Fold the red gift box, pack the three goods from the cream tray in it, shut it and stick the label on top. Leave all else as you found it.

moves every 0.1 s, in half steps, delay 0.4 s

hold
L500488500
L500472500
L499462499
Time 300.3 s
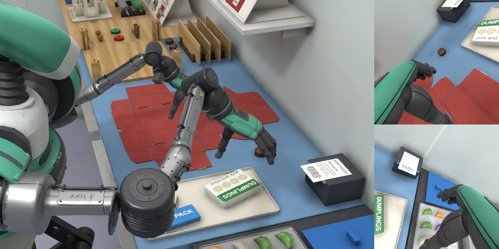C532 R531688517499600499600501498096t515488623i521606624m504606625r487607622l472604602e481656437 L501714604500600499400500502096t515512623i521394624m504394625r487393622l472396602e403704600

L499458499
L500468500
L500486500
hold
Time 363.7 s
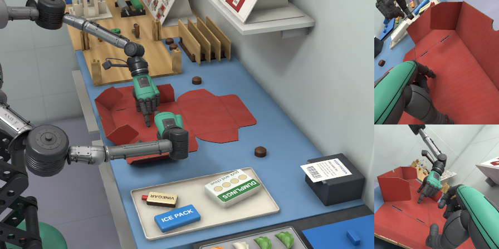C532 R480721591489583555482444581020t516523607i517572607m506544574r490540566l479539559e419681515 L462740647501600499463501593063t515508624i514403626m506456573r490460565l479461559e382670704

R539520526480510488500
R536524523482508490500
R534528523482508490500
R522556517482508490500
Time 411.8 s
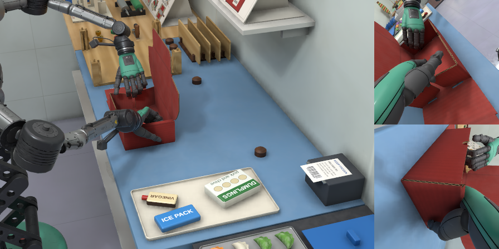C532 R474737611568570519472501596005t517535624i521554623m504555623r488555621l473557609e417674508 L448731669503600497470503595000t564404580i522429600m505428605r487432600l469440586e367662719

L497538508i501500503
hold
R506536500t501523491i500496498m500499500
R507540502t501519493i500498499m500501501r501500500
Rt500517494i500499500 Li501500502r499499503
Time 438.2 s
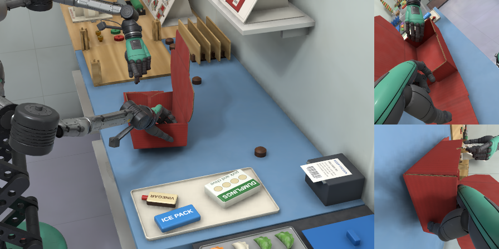C532 R483726598561577519469501595011t515532624i520558625m504557625r487555622l472554610e416659503 L453718673498600495468504595043t515496625i516421612m506456574r490460566l479461560e370658718

R491476514494504525500 L493518530496498499500t500498499
R486484520494504523500l501501500 L494518528497498497500t500496501i501507498m500500498r500500498l500499498
R484492527494504523500e521488530 L493520527497498497500t501497499i500501500m501500500r501500500l501500500
R484498529494504523500e521490533 L491522525t501494496i501504499m500500499r500500499l500500499
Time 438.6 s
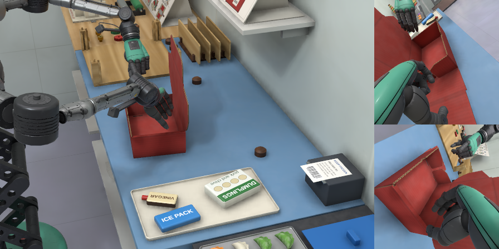C532 R480714598543590513471500596029t515524624i520567625m504568625r488565621l472569609e419653505 L452722679502599490467510594030t516486612i516426608m506456574r490460566l479461560e365661720

R483502531494504523500e521492536 L494526523t501491495i501506498m500500497r500500498l500500498
R480512536494504523500 L497526520t500500499i499497501m500500501r500500501l500500501
R477528539494504523500 L496530515i499495501
R485550528496502515500 L496532513r500500502l501500502
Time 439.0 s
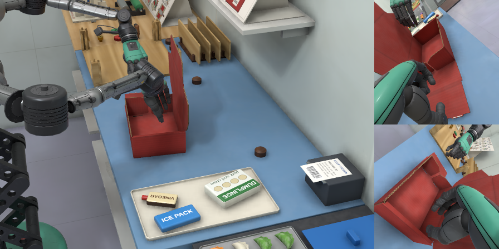C532 R477711602526596507474500597029t515525625i521568626m504569625r487569622l473571609e423651511 L450726685504599488466513593022t516481609i517431607m506456573r490460565l478461559e363663721

R496568513498500507500 L497532508
R503582503 L500526503
R506588497e505534517 L500518500
R506576497 L499510501
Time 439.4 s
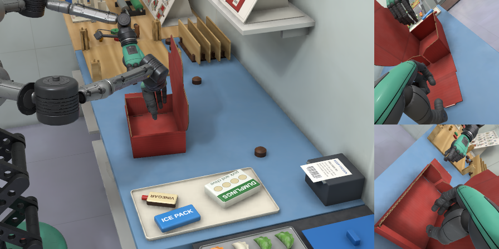C532 R471714610509600502477500597029t515525625i521568626m504569625r487569622l473571609e427651520 L449732689504599487466513593019t517477606i517429607m506457573r490460566l479461559e362666721

R504556496
R501530499 L500500500499500499500
hold
hold
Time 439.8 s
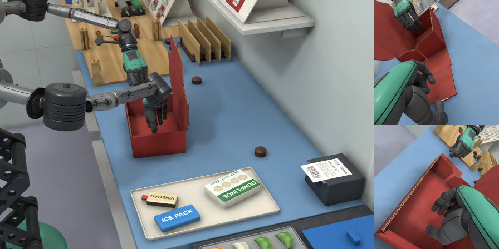C532 R471731611506600501477500597029t515525625i521568626m504569625r487569622l473571609e429658524 L449738691504599487466513593022t517479606i517427607m507456574r490460566l479461560e363668720

hold
hold
hold
R497498497 L499498499
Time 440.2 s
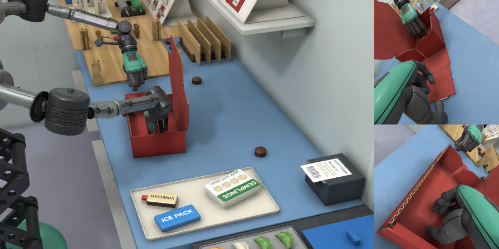C532 R472738611506600501477500597029t515525625i521568626m504569625r487569622l473571609e429662526 L449738691505599487466514593022t517479606i517427607m507456574r490460566l479461560e363669720

R496496499
R496496499
hold
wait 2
R500502500
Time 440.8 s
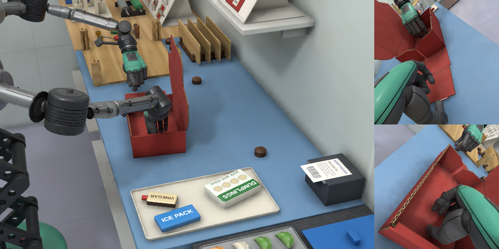C532 R472738610506600501477500597029t515525625i521568626m504569625r487569622l473571609e429662525 L449738691505599487466514593022t517479606i517427607m507456574r490460566l479461560e363669720

R500506500
R499510501
R499512501
R500516500i500501500
R500522497t499501500
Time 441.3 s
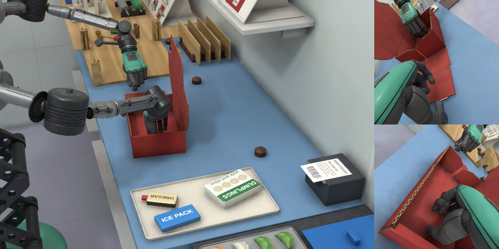C532 R472738610506600501477500597029t515525625i521568626m504569625r487569622l473571609e429662525 L449738691505599487466514593022t517479606i517427607m507456574r490460566l479461560e363669720

R500524497
R500526497i499503500
hold
Rt499502499
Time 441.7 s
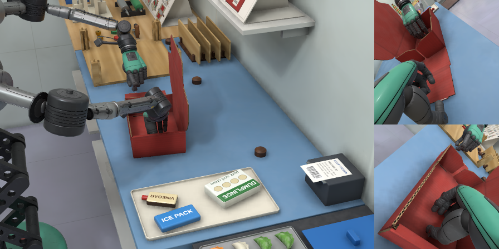C532 R471739611506600502477500597028t515524625i521566625m504569625r487569622l473571609e429663526 L449738691505599487466514593022t517479606i517427607m507456574r490460566l479461560e363669720

Rt499502500i500504501
R499524499 L500500503
R494524503t500506500i500501501m500499500 L493500507 B502500497
R487524510500496503500t500510498i500499500m500498500 L481500512500496500500 B505500492
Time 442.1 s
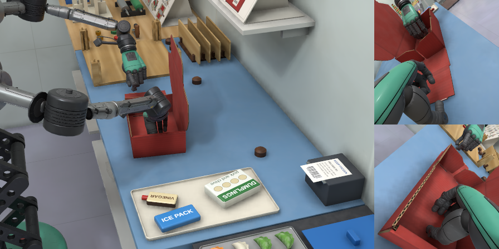C532 R471739611507600501477501597029t515524624i521567625m504569625r487569622l473571609e429663526 L448738690505599487466514593022t517479606i517427607m507456574r490460566l479461560e363669720

R481524518500494503500t501510498i500498500 L471502517500494500500 B509500487
R476524524499492501500t501508499 L464504521501494501500 B511499484
R473524526500492500500t501504500i500500501 L457502522500494503500e452484522 B512499482
R471524525500492500500t501500500 L453502523499492501500e449482522 B513499480
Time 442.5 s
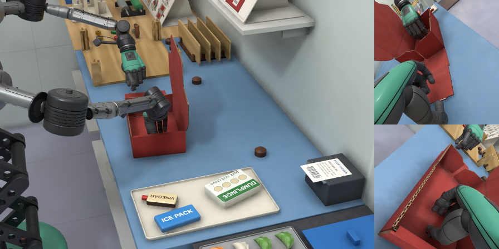C532 R471739611507600501478501597028t515524625i520567625m504568625r487569622l473571609e429663526 L448738691505599487466514593022t517479606i517427607m507456574r490460566l479461560e362669720

R471524525499492501500t500499500m500501500 L453500523500492500500 B513499480
R474524522499492501500 L459502523500494500500 B511499482
R480524517497494500500t500498501i500502501 L466502519499494501500 B510500485
R484524510497496500500t500498501 L473500512 B508500488
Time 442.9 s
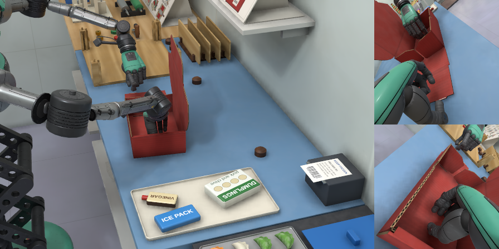C532 R471739611506600502477500597021t515530624i521565624m504567625r487569622l473571609e431663525 L448738691505599487466514593022t517479606i517427607m507456574r490460566l479461560e363667725

R490524504t500497501i500503501 L484500507500498500500 B505500492
hold
R500528494
R500532494 L501500501
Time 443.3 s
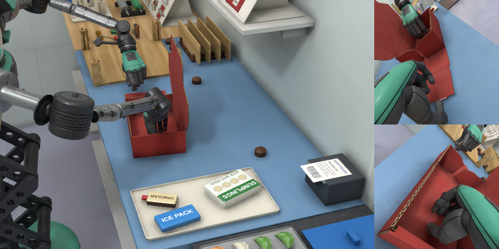C532 R471739611506600502477499597022t515530623i521565625m504568625r487569622l473571609e433663523 L448738691505599487466514593022t517479606i517427607m507456574r490460566l479461560e364664729

R500534494
R502536493
R502538493e501508504
Re501508504
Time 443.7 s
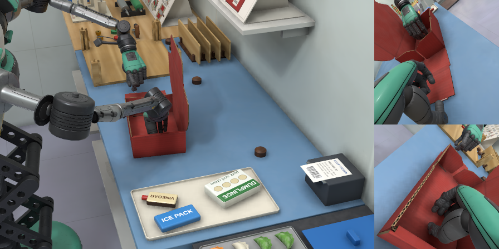C532 R471739611506600502478499597022t515530623i521565625m504568625r487569622l473571609e433663523 L448738690505599487467514593022t517479606i517427607m507456574r490460566l479461560e365664729

Rt500497501 L506502500
hold
R500538492
L506504500
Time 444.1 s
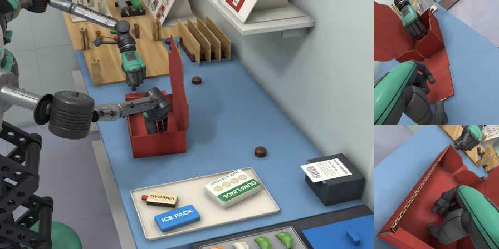C532 R471739611506600502478499597022t515529623i521565624m504568625r487569622l473571609e433663523 L448738691505599487467514593022t517479606i517427607m507456574r490460566l479461560e365664729

L514506500
L525508500
L534512500
L540516501
L542516501
L542514501
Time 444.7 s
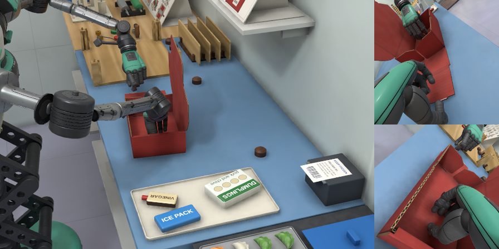C532 R471739612506600502478500597022t515529623i521564624m504568625r487569622l473571609e434663523 L449738691505599487467514593022t517479606i517427607m507456574r490460566l479461560e365664729

L535512499
L527510499
hold
L507504502
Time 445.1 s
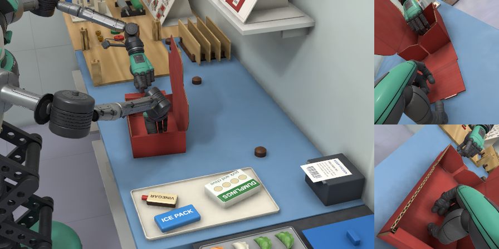C532 R471739612506600502478500597022t515529623i521564624m504568625r487569622l473571609e434663523 L456741691505599487467514593022t517479606i517427607m507456574r490460566l479461560e373667726

hold
hold
hold
hold
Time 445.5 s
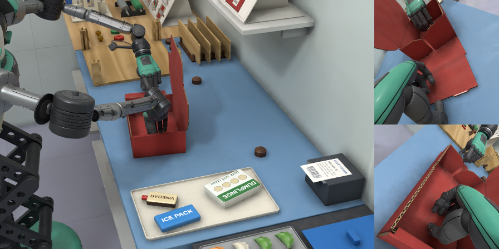C532 R471739612506600502478500597022t515529623i521564624m504568625r487569622l473571609e434663523 L461742690505599487467514593022t517479606i517427607m507456574r490460566l479461560e377669724

L506504500
L508506500
L508506500
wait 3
L506504500
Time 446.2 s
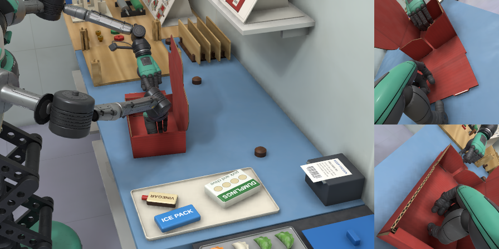C532 R471739612506600502478500597022t515529623i521564624m504568625r487569622l473571609e433663523 L462743691505599487467514593022t517479606i517427607m507456574r490460566l479461560e378669723

L504508501
L504512501
L506512500
L504502501
L503502500
hold
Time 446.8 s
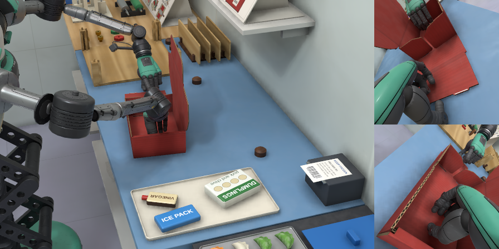C532 R471739612506600502478500597022t515529623i521564624m504568625r487569622l473571609e433663523 L462744691505599487467514593022t517479606i517427607m507456574r490460566l479461560e378669723

hold
hold
hold
L506504500
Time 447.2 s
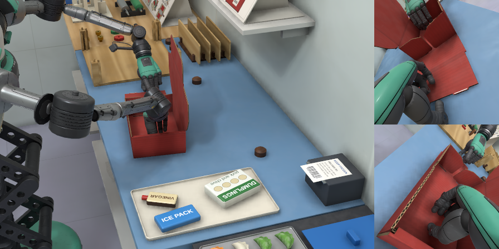C532 R471739612506600502478500597022t515529623i521564624m504568625r487569622l473571609e433663523 L462744691505599487467514593022t517479606i517427607m507456574r490460566l479461560e378670723

R500540492 L506504497
L506504494
L506504492
L506504492
L506504492
L506504492
L504504501
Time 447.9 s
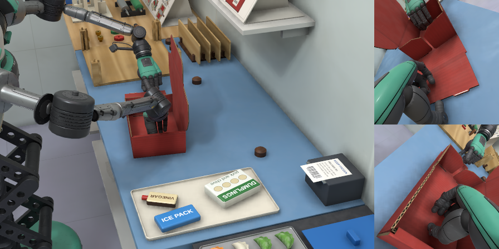C532 R471739612506600502478500597022t515529623i521564624m504568625r487569622l473571609e433663523 L462744690505599487467514593022t516479606i517427607m507456574r490460566l479461560e378670723

hold
hold
hold
Lt501499500
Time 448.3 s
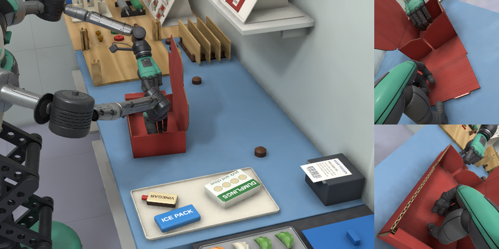C532 R471739612506600502478500597022t515529623i521564624m504568625r487569622l473571609e434663523 L462743689506599487467514593023t516480607i517427607m507456574r490460566l479461560e378670723

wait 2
L506504497
L506504494
L506504494
L506502494
L506498494
L506492494
L506484494t501497499
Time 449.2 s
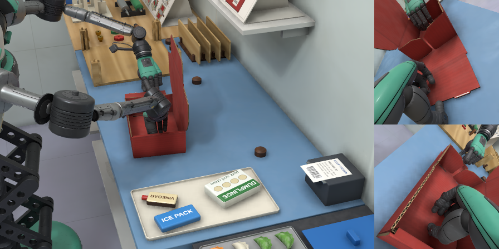C532 R471739612506600502478500597022t515529623i521564624m504568625r487569622l473571609e434663523 L462744689506599487467514593023t517480607i517427607m507456574r490460566l479461560e378670723

L504480493
L506478492494500500500
L509476489490500498500
L507474487482500498500
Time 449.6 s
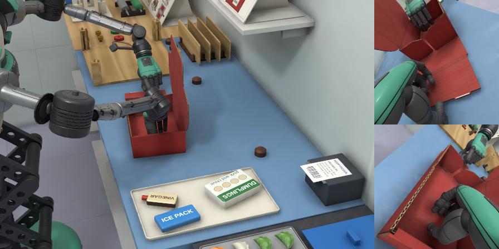C532 R471739612506600502478500597022t515529623i521564624m504568625r487569622l473571609e434663523 L462742689505599487467514593023t517480607i517427607m507456574r490460566l479461560e378669723

L507472485472500497500t501496498
L507474482468500495500t501495498
L509476477466500494500
L509478475466500494500t501495499
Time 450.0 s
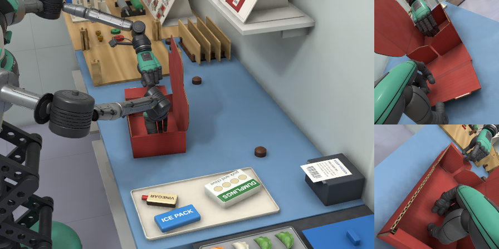C532 R471739612506600502478500597022t515528623i521564624m504568625r487569622l473571609e434663523 L463737688507598482467519592024t517481607i517427607m507456574r490460566l479461560e377668724

L509482475465500495500e499534490
L510486476465500495500e500542486
L509490475468500495500t500497501e502542484
L510494473477500497500e502530487
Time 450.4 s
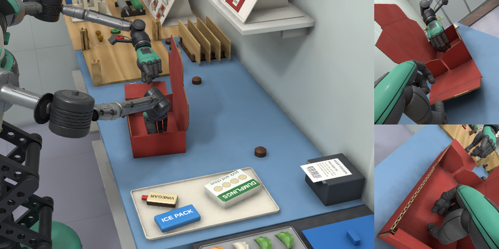C532 R471739612507600502478500597022t515528623i521564624m504568625r487569622l473571609e434663523 L463730684511591460468541585023t517479605i517427607m507456574r490460566l479461560e375671724

L509496480490502498500t499504502i499496500e503520492
L503500511508508500500t498509505i499492503e506508494
L497508542523514500500t498511506
L497518542523514500500t497511505
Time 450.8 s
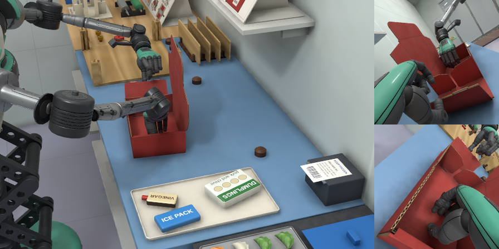C532 R471739612506600502478500597022t515529623i521564624m504568625r487569622l473571609e433663523 L464725679514579440470561574018t517475604i517427607m507456574r490460566l479461560e375678722

L498524533520512500500t499506502
L500528525520510500500t500502499
L500528525517508500500
L498530524514506500500t501499499
